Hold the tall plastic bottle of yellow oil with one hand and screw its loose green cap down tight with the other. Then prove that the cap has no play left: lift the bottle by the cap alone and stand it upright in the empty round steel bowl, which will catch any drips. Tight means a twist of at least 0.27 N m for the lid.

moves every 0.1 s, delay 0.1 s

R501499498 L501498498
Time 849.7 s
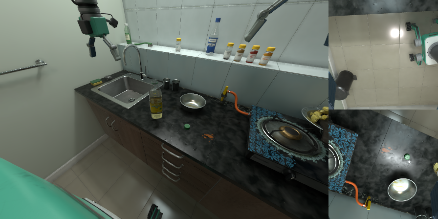C540 R562512317500600500409500541116e578460233 L437534373500600500591500459116e461465292

B502501505
B508505516
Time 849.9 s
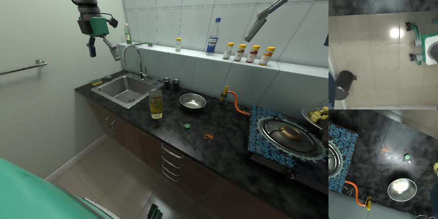C540 R562512317500600500409500541116e578460232 L437534373500600500591500459116e461465292

B516509532
B523514547
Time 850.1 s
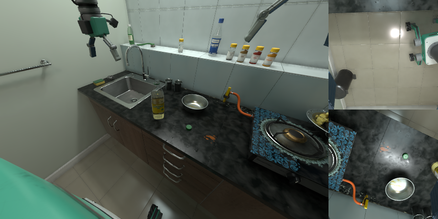C540 R562512317500600500409500541116e577460232 L437534373500600500591500459116e461465293

B528518559
B532521567
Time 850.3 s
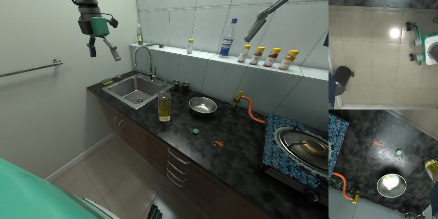C540 R562512317500600500409499541116e577460231 L437534373500600500591501459116e461465292

B534522572
B533521571
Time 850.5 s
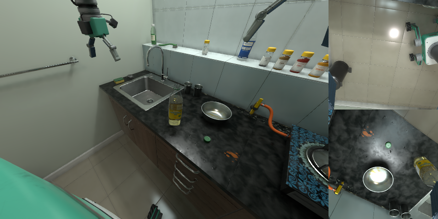C540 R561512317500600500409500541116e577461229 L436534373500600500591500459116e462465292

B531519566
B527516557
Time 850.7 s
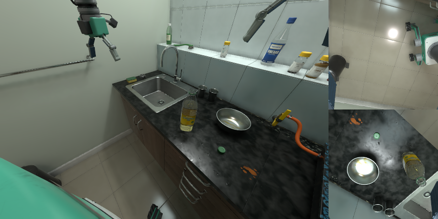C540 R561512317500600500409500541116e578460229 L437535373500600500591499459116e463465291

B521513545
B514508530
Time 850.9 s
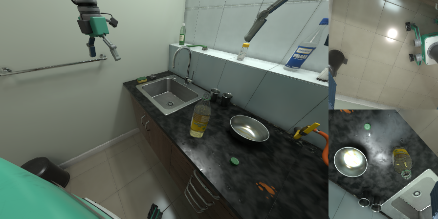C540 R562512316500600500409501541116e579460229 L437535372501600500591499459116e463465290

B506503514
hold
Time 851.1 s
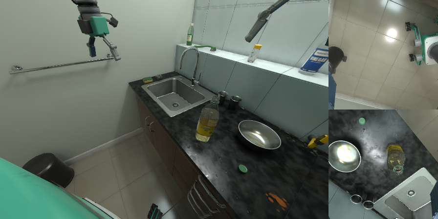C540 R562512316501600499409501541116e580460230 L438535372501600499591499459116e463464290

hold
L502497497
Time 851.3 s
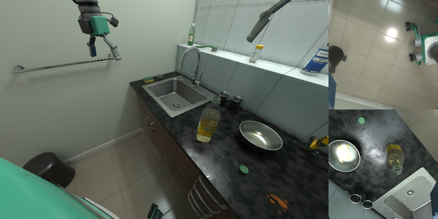C540 R563512316500600500409500541116e580460231 L438534372500600500591500459116e463465291

hold
hold
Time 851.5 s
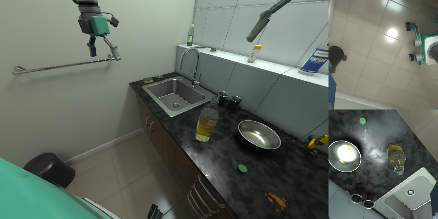C540 R562512316500600500409500541116e579460232 L438534372500600500591500459116e462465292

hold
hold
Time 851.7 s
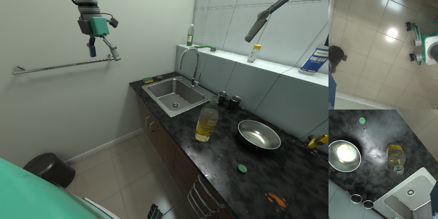C540 R562512317500600500409500541116e578460232 L437534373500600500591500459116e461465292

hold
hold
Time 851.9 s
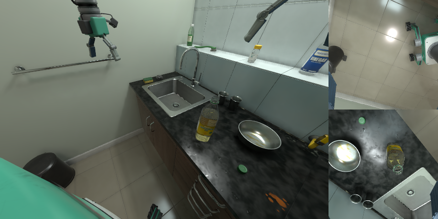C540 R562512317500600500409500541116e578460233 L437534373500600500591500459116e461465292

hold
R505510496500497500500 L512505497502503499500
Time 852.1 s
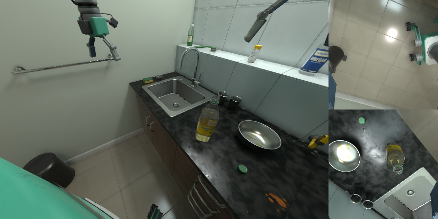C540 R562512317500600500409500541116e578460233 L437534373500600500591500459116e461465292

R508523494500492500494 L523513495505506498500
R513537491500485500500 L535521492509511495500
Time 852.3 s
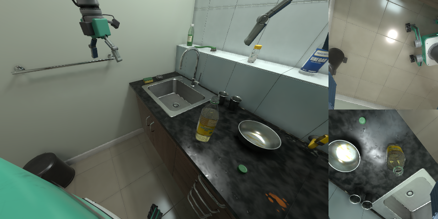C540 R563515316500600500408500538116e579460232 L440537372501600501590499456116e462465291

R516546489500478500488 L543525492513516492500
R517553488501472500500 L548528491516521489500e493490483
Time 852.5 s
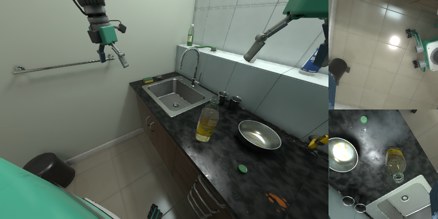C540 R565524315500600500404501526108e583461232 L448542371506599508586499448116e464464288

R517555488501469500495 L549529491517523487500
R517556488500468500500e536519508 L549531491516524484500
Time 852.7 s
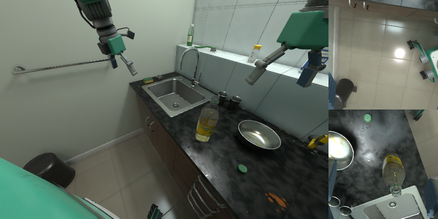C540 R569536313500600500400500505101e589463232 L458548370516597518576500435116e463462284

R516556489500467500494 L549531492515525482500
R516557489500467500500 L549531492514526481500
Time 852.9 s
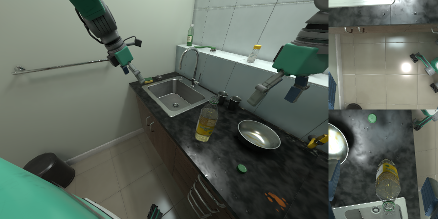C540 R572548311500600500402500481095e595466233 L468555368530592524564499423116e455459283

R516557489500467500494 L549530491512525480500
R516556489500467500500 L549530490510525479500
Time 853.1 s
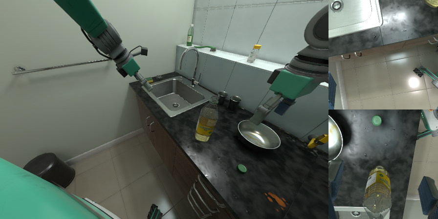C540 R576560308500600500409500458089e602471235 L478562367547585525548500412116e440458289

R516557490500467500494e529530514 L549530490508525477500e419559573
R515557490500468500500e527532515 L548529491506525476500e437575572
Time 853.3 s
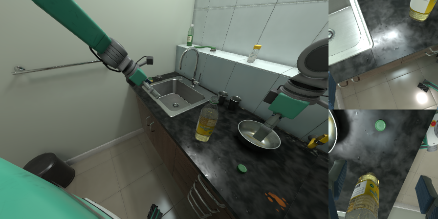C540 R579569307500600500418500442087e608476237 L487567365559578522535500406116e422464302

R515558490500468500495e523533516 L548529491504525476500e460583566
R514558490501467500500e519534517 L548528491502525476500
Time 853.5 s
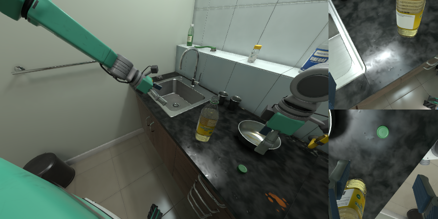C540 R583585304500600500439500421078e614482240 L500575362577563510513499401116e410479316

R512557491501467500495e516535518 L547528490500524477500
R510553493501471500500e511534519 L545528490499522478500
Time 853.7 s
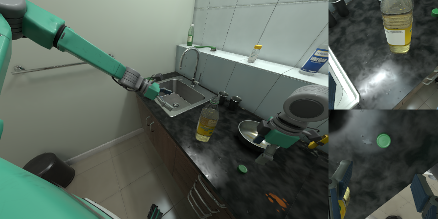C540 R585598302500600500460500408072e619489243 L510581360587550495495499400116e407495328

R507547495500475500500e507531519 L541526490497519481500
R504537496500482500500e503525516 L532521492497514486500
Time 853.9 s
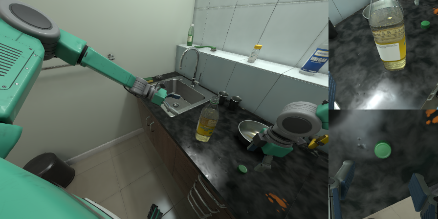C540 R587609301500600500480500402071e621496247 L519587358591537481480500402116e411509336

R501525497501489500500e501519512 L523514493498508491500
R500512498501495500500e500511507 L511506495
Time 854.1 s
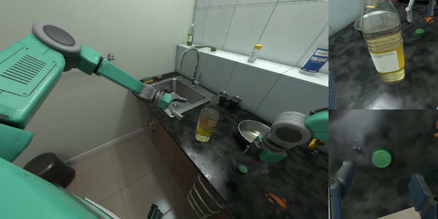C540 R587617301500600499492499400071e621501250 L525592357592528472470500404116e418518340

R499502498 L503501497500501498500
L499499499
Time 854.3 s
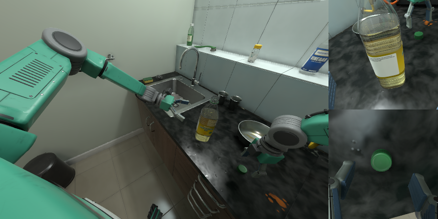C540 R587619301500600500494500400071e621503251 L527593356592526470469500405116e420522342

hold
hold
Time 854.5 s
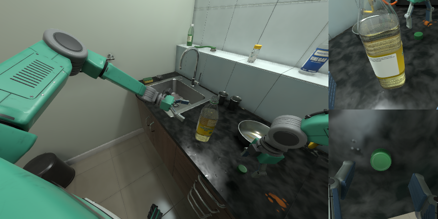C540 R587618301500600500494500400071e621503252 L527593357592526470469500405116e421523342

hold
R500498498 L499498498
L499497498
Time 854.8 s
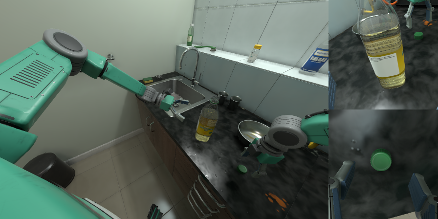C540 R587618301500600500494500400071e621503251 L527593357592526470469500405116e421523342

hold
R500498499
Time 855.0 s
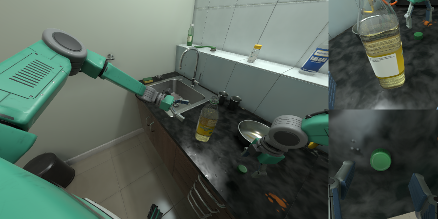C540 R587618301500600500494500400071e621503251 L527593356592526470469500405116e420522342

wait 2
R500507499500500500495
R499516500500500500491
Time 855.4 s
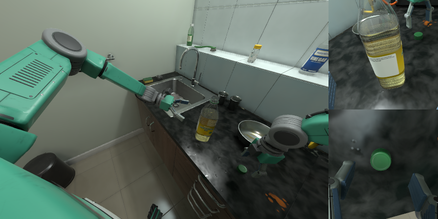C540 R587618301500600500494500400071e622503251 L527593356592526470469500405116e420522342

R499523501
R499523502501500500487
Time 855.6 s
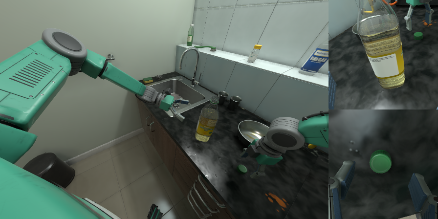C540 R587622301500600500494500400071e621505253 L527593357592526470469500405116e420522342

R500519501
R500513500e500514507
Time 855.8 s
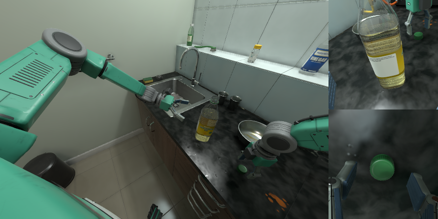C540 R587627301500600500494500400059e620508256 L527593356592526470469500405116e420522342

R500507500
hold
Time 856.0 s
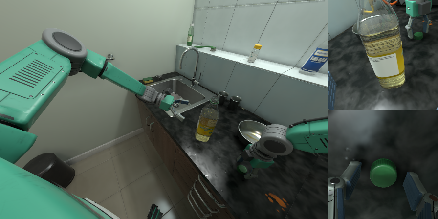C540 R587630302500600500494500400058e620510257 L527593356592526470469500405116e420522342

hold
R500498498500500500460
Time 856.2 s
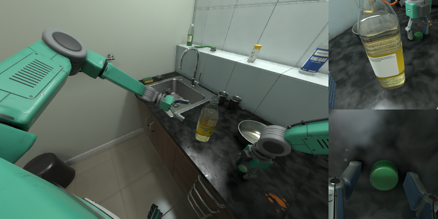C540 R587631302500600500494500400058e620511258 L527593356592526470469500405116e420522342

R500498498500500500460
R500498499500500500460
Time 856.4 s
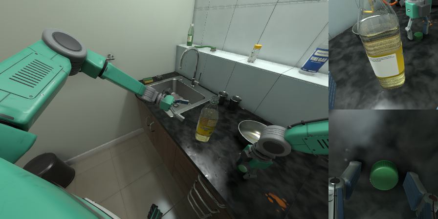C540 R587631302500600500494500400058e620511258 L527593356592526470469500405116e420522342

R500498499500500500460
R500499499500500500490
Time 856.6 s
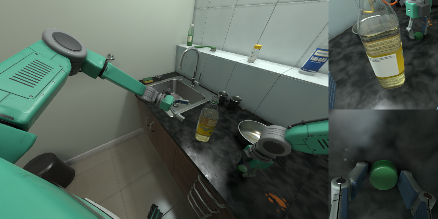C540 R587631302500600500494500400036e620511258 L527593356592526470469500405116e420522342

R500499499500500500490
R500499499500500500490
hold
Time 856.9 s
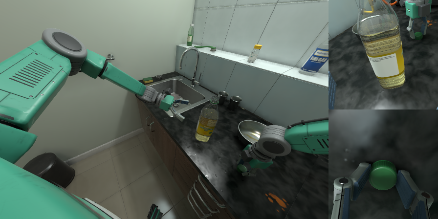C540 R587631302500600500494500400036e620511258 L527593356592526470469500405116e420522342

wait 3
R499485499
R498471500500499500500
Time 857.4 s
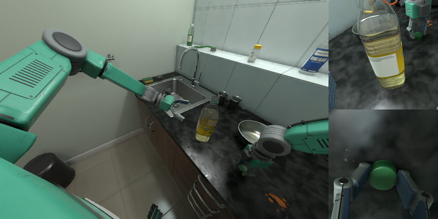C540 R587631302500600500494500400036e620511258 L527593356592526470469500405116e420522342

R496456504500496500500e504480485
R493447507500491500500e504480484
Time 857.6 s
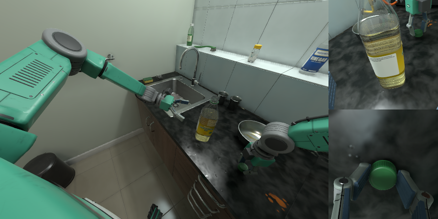C540 R587625302500600500495500400036e620507255 L527593356592526470469500405116e420522342

R490441512500483500500e502481485
R487440516500475500500e499484489
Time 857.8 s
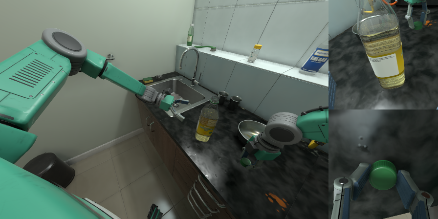C540 R586618303500600500498500400036e621502252 L527593356592526470469500405116e420522342

R485440520500469500500e497489495
R483441522500467500500e494492500
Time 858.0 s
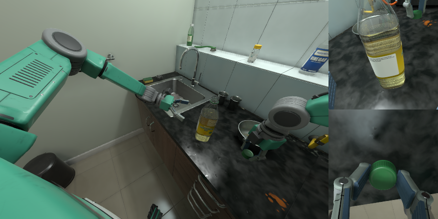C540 R583602307500600501518501402036e621498249 L527592357592526470469500405116e420522342

R482441524500466500500e491494505
R481442525500465499500e487495509
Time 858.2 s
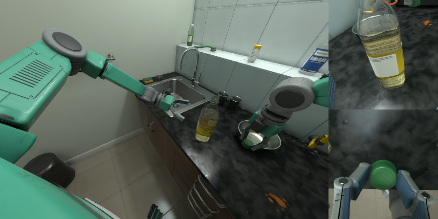C540 R580590312500600501540501408036e620496248 L527593357592526470469500405116e420522342

R479445527500465499500
R476449530500465500500
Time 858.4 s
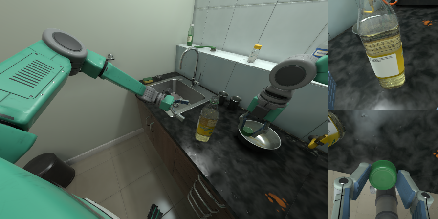C540 R576578317500600501562500421036e617494249 L527593357592526470469500405116e420522342

R472456536499465500500
R468464542500465500500 L502499498
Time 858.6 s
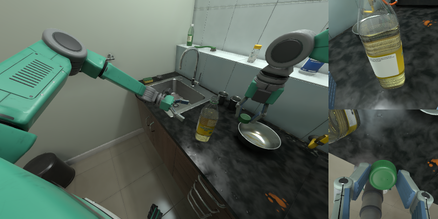C540 R572570322500600501576500435036e613493252 L527593357592526470469500405116e420522342

R467476543500467500500 L510502496
R469486540501470500500 L518505494
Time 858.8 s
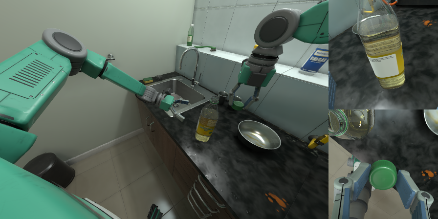C540 R565559332500600500592500461036e605494258 L527593356592526470469500405116e421523342

R476494532501477500500 L522505492
R484498522501485500500e474518522 L520503493
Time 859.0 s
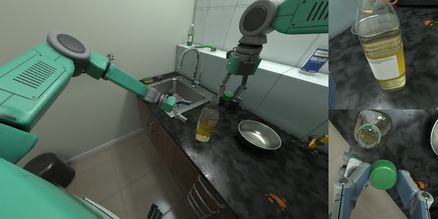C540 R558556341500600499598500482036e597497265 L531594355592526470469500405116e424524342

R492499511501493500500 L512501494
L505499497
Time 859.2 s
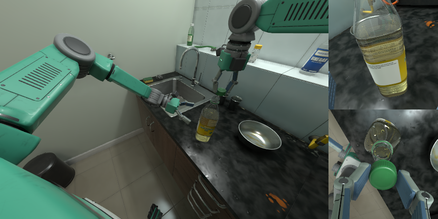C540 R555555345500600500600500492036e592500269 L534595354592526470469500405116e427526343

R500499498
hold
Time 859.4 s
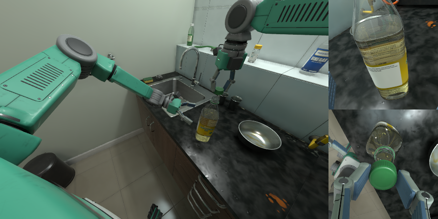C540 R554556347500600500600500496036e591500270 L536596354592526470469500405116e427526343

hold
hold
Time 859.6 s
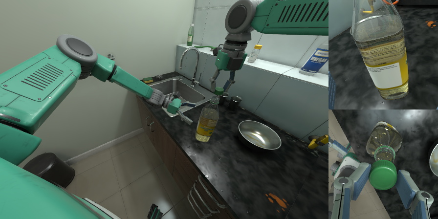C540 R554556347500600500600500496036e591500270 L536596354592526470469500405116e427526343

L513502495
L526506491500499501500
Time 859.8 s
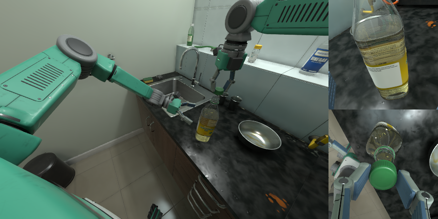C540 R554556347500600500600500496036e591500270 L536596354592526470469500405116e427526343

L535509488
L536508488
